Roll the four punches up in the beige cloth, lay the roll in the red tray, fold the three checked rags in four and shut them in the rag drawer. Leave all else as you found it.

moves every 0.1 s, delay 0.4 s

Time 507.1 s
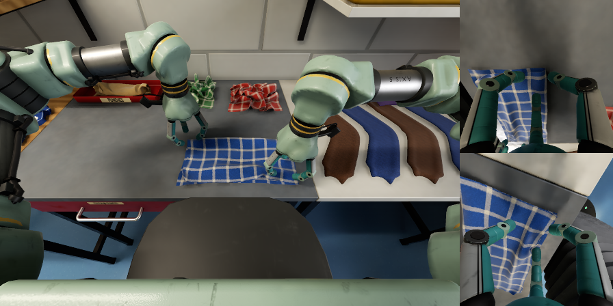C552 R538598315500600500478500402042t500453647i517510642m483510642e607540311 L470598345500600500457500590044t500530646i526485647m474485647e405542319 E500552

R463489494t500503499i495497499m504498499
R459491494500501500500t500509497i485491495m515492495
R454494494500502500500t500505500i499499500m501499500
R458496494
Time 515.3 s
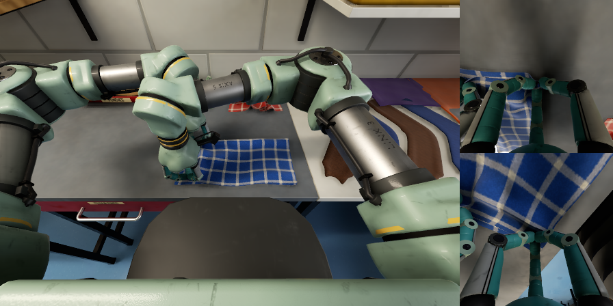C552 R472607315499600500492500400001t500490642i507501641m491503641e541545328 L473607345500600501453499588007t500513643i509495641m491496641e407549321 E500552

Rt500490504i509507504m492505503 Lt500499500i498501500m501501500
Rt500490504i510508504m492505503 Lt500500501i500500501m499500501
Rt500488505i511508505m491506504 Lt500501501i501499502m498499502
Rt500491504i507506504m495504503 L500503500t500500501i500500501m500500501
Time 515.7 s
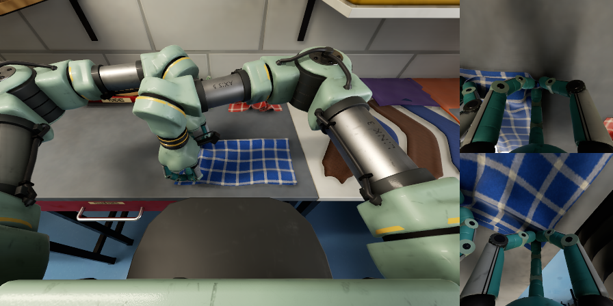C552 R472607315499600500492500400003t500490642i508503642m491505643e541545328 L473607346500600501453499588007t500513644i509494642m491495642e407549321 E500552

Rt500498502i499501501m502499500 Lt500495498i494504497m506504497
Rt500504499i491496497m510495496 L500504499t500491496i489507494m511506494
R501503500t500510496i485493492m516491491 Li490507495m510506495
Rt500512494i483491489m518490488 Lt500489495i487508493m512507493
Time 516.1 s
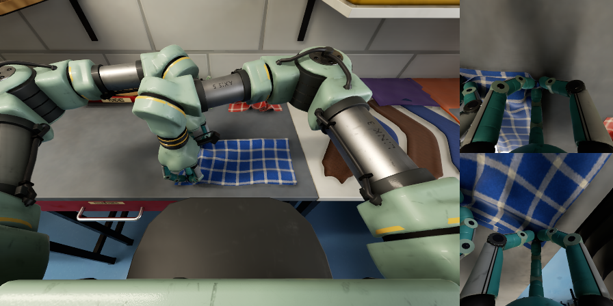C552 R472607315499600500492500400011t500487643i511505643m487507644e541545328 L473607346500600501453499588008t500514644i510494643m490494643e407549322 E500552

Rt500514493i480491486m521489485 Lt500481489i478513484m521513484
R501503498t500515492i479492485m524489483 L501503499t500479487i475515481m524514481
Rt500517490i477491483m526488481 Lt500478486i474515480m525515479
Rt500517489i476490482m526487480
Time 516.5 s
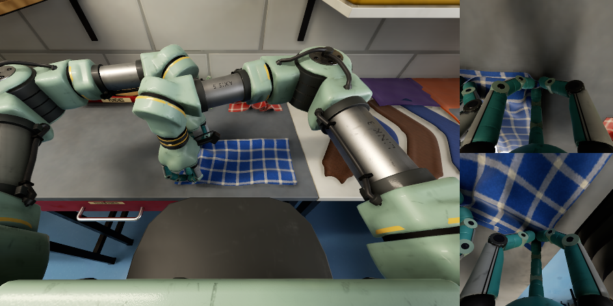C552 R472607315499600500492500400002t500491642i507501642m491504643e541545328 L473607346500600501453499588007t500513644i509494642m491495643e407549321 E500552

Ri476490481m527487479
Ri475490481 L500504499
hold
hold
L500503499
hold
Lm525514480
L500504499
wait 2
R502496498 L501497499499499500500
R503488498 L502490499
R504483499 L503484499
R504480499t500518489 L504481499m525513480
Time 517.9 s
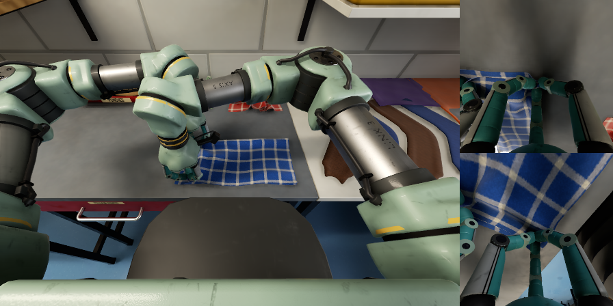C552 R472607315499600501492501400000t500492642i507500641m491502642e541545328 L473607346500600501453499588005t500512644i509495642m491495642e407549321 E500552

R505481499 L505481498i476512482
R505482499500500499500 L504482498499500501500
R504482499t500518488 L504482499
R504484499499500499500i474489480 L504483499
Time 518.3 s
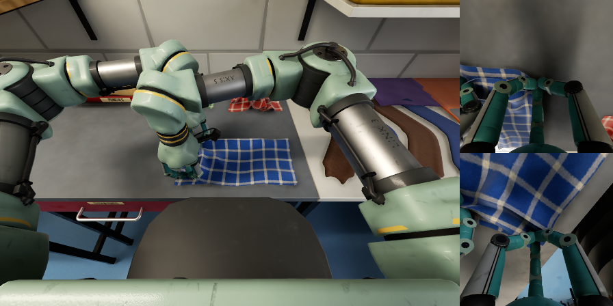C552 R473603315499600500492500400000t500492642i507500641m491503642e543542327 L474604345500600500452500588001t500511644i507498641m492497642e408546321 E500552

R503488499 L503487499
R502493499
hold
hold
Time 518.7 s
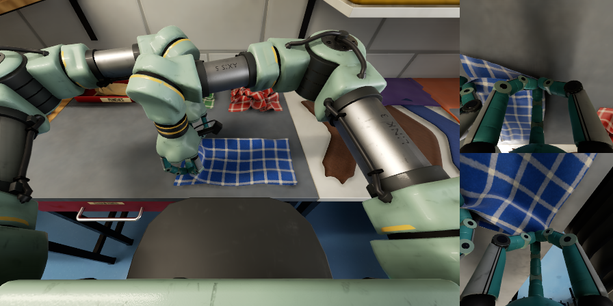C552 R474598315500600500492500400000t500493642i507500642m491503643e543538327 L475598345500600499452501588001t500511644i507498641m492498642e410543321 E500552

hold
R500503500500496500500 L500502500495500500500
R500507501501492500500 L499506501490500500500
R499511501501489500500 L498509501486500501500
R499512502501489501500 L498510501484500501500
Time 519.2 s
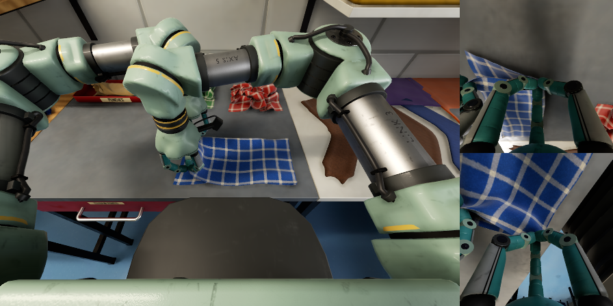C552 R475596315501600499492499400000t500493642i507500642m491503643e543537327 L475597345500600499452501588001t500511644i507498641m492498642e410542321 E500552

R498512502500488501500 L498510501484500501500
R498512502500488501500 L498510501484500501500
R498512502500488500500 L498510501484500501500
R499512501501489500500 L498510501485500501500
